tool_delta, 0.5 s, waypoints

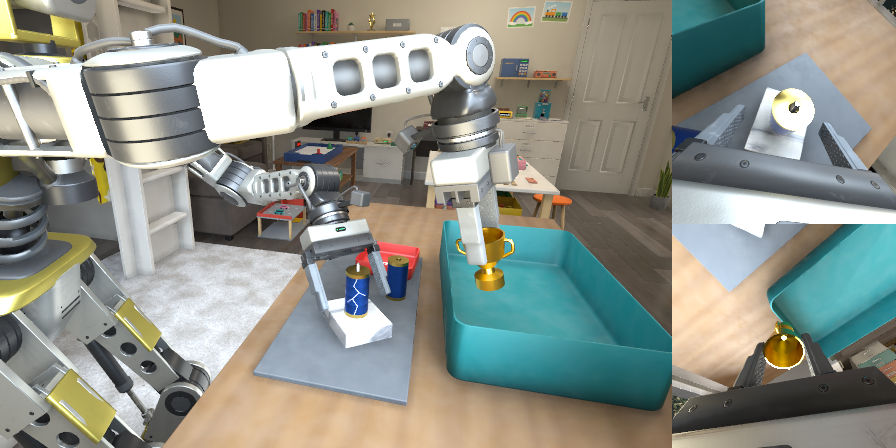R 181 177 444, 28 96 0, 56 -16 81, 48. L 37 323 570, 31 75 -58, -88 -1 -47, 104. Base. Camera 384, 1 33 94, 100 -2 0

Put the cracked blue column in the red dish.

R454496510495492500490 L518499495511469483457 B500500500
